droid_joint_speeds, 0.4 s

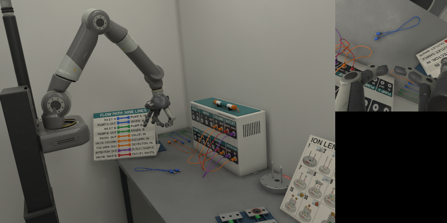R joints 10 29 20 114 -34 43 -98, 564 45 214, 7 -6 -100, -38 92 -9, 13, tips 0 -19 157, 30 125 157, 0 17 160, -30 123 159. Torso joints 960. Base. Camera 2 -1414 689, 36 90 -25, 91 -40 -11

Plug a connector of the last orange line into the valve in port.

[0.02, -0.09, 0.18, 0.20, 0.15, 0.00, -0.10, 0.92, 0.000, 0.000, 0.000, 0.000, 0.000, 0.000, 0.000, 0.000, 0.000, 0.000, 0.000, 0.000, 0.000, 0.000, 0.000, 0.000]
